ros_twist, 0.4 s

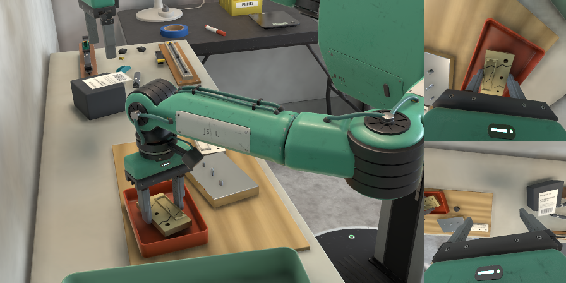R 631 -288 247, 0 0 -100, 0 -100 0, 110. L 656 61 37, 0 0 -100, 99 11 0, 55. Camera 940 818 604, -40 -78 -47, -88 47 -3

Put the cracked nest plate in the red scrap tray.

right_twist: {linear: {x: 0.000, y: 0.000, z: 0.000}, angular: {x: 0.00, y: 0.00, z: 0.00}}
right_gripper: {position: 0.110}
left_twist: {linear: {x: 0.001, y: 0.001, z: -0.018}, angular: {x: 0.00, y: 0.00, z: 0.00}}
left_gripper: {position: 0.068}
